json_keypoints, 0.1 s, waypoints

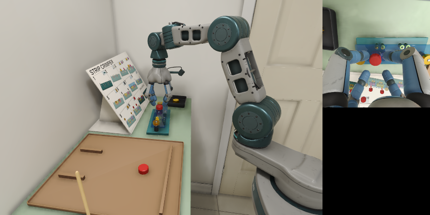R 542 -322 889, 0 0 -100, 62 78 0, 49, tips 0 -34 158, 34 0 157, 0 34 158, -34 0 158. Base. Camera 377 440 1232, 18 -88 -44, -98 -20 0
{"arm": {"points": [541.8, -322.2, 1009.4, 520.3, -348.8, 889.3, 562.9, -295.0, 889.4], "thumb": [0.0, -34.1, 157.5], "index": [33.8, 0.0, 157.1], "middle": [0.0, 33.5, 157.6], "ring": [-34.3, 0.0, 157.6]}, "base": [0.0, 0.0, 0.000]}

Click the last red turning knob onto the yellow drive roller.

{"arm": {"points": [541.6, -313.6, 1017.6, 520.0, -340.2, 897.6, 562.5, -286.4, 897.6], "thumb": [0.0, -34.1, 156.8], "index": [33.8, 0.0, 157.0], "middle": [0.0, 33.4, 157.7], "ring": [-34.5, 0.0, 156.7]}, "base": [0.6, 0.0, 0.000]}
